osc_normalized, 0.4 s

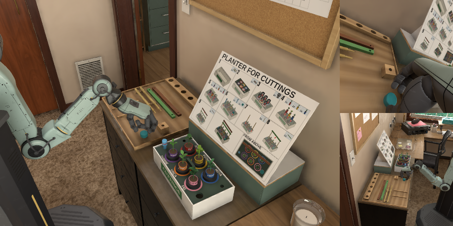R 274 -416 813, 0 -5 -100, 7 -100 5, 39, tips 19 27 149, 31 85 150, 8 85 150, -13 49 79. Base. Camera -651 -656 1604, 79 10 -60, 11 -99 -2

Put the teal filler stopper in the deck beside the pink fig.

[0.000, -0.001, -0.099, 0.000, 0.000, 0.000, 0.53, 0.001, 0.042, -0.001, 0.000, -0.045, 0.000, 0.000, -0.038, 0.000, 0.000, 0.000, 0.000, 0.000, 0.000, 0.000]
